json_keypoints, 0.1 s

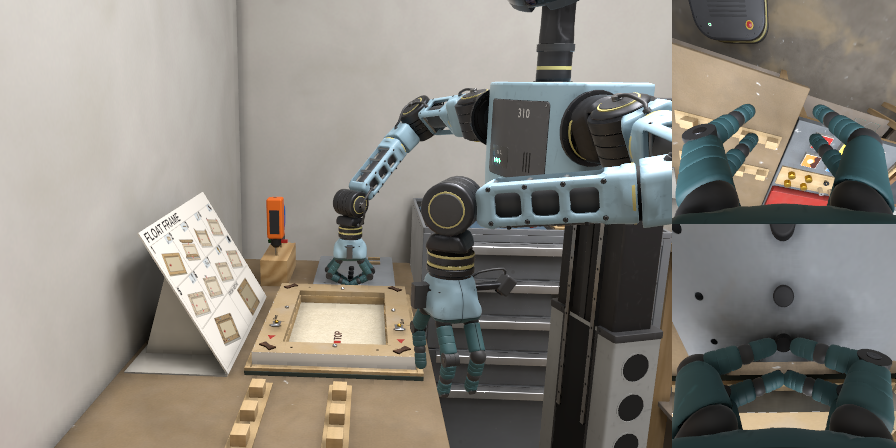R 312 -420 -8, 0 2 -100, -96 30 0, 10, tips 19 -14 108, 19 13 108, -19 6 108, -19 -7 108. L 391 336 137, 0 0 -100, 0 100 0, 59, tips 18 38 131, 19 -38 131, -19 -38 131, -19 38 131. Base. Camera 716 1031 503, -24 -95 -22, -97 24 1
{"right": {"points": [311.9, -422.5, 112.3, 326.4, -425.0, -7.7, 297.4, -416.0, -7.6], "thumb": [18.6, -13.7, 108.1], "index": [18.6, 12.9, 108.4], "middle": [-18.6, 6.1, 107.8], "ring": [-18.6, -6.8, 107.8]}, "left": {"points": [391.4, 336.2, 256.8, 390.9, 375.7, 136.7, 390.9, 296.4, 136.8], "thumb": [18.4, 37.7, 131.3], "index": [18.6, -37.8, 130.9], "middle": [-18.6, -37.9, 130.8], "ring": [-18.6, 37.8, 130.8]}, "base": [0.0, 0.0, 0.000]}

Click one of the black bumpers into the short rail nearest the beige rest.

{"right": {"points": [311.9, -422.5, 118.0, 321.5, -423.4, -2.0, 302.4, -417.5, -1.9], "thumb": [18.6, -12.4, 107.4], "index": [18.6, 10.3, 107.3], "middle": [-18.6, 4.6, 106.9], "ring": [-18.6, -5.7, 106.6]}, "left": {"points": [391.3, 336.1, 256.8, 390.8, 375.7, 136.7, 390.8, 296.2, 136.8], "index": [18.6, -38.4, 131.0], "middle": [-18.6, -38.2, 130.8], "ring": [-18.6, 38.2, 130.9]}, "base": [-0.1, 0.0, 0.000]}
